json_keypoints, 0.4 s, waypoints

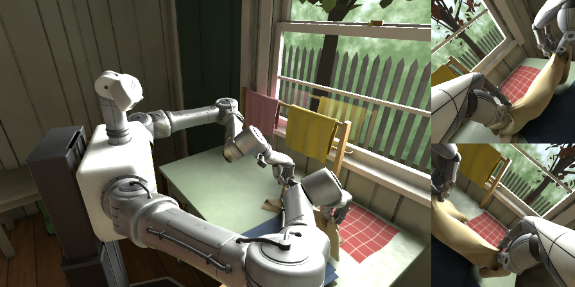R 655 -222 1010, 9 4 -99, 89 45 10, 0, tips 19 51 131, 26 63 136, 5 61 135, -11 56 132. L 587 -34 1018, 10 0 -99, -99 -1 -10, 0, tips 20 -58 129, 29 -65 137, 5 -47 130, -11 -52 131. Base. Camera 184 -739 1598, 19 87 -46, 97 -23 -2
{"right": {"points": [643.5, -227.1, 1129.5, 645.7, -226.2, 1009.2, 663.4, -217.2, 1011.2], "thumb": [18.9, 51.0, 130.9], "index": [26.1, 63.4, 136.2], "middle": [5.3, 61.1, 135.0], "ring": [-11.5, 55.7, 131.7]}, "left": {"points": [574.6, -34.3, 1137.2, 577.1, -33.9, 1016.8, 597.0, -33.6, 1018.9], "thumb": [20.2, -57.9, 129.4], "index": [29.0, -65.4, 137.3], "middle": [5.3, -47.4, 129.7], "ring": [-11.3, -52.1, 131.5]}, "base": [0.0, 0.0, 0.000]}

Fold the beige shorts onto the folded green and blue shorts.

{"right": {"points": [642.4, -225.8, 1130.7, 644.6, -224.9, 1010.3, 662.4, -216.0, 1012.3], "thumb": [21.8, 80.2, 113.7], "index": [21.3, 38.1, 124.7], "middle": [5.5, 49.0, 128.9], "ring": [-11.5, 55.6, 131.7]}, "left": {"points": [573.4, -32.7, 1138.0, 576.0, -32.5, 1017.6, 596.0, -32.3, 1019.7], "thumb": [23.0, -82.8, 113.7], "index": [19.7, -34.8, 123.4], "middle": [5.3, -47.1, 129.5], "ring": [-11.3, -52.0, 131.5]}, "base": [-35.0, 54.7, 0.000]}
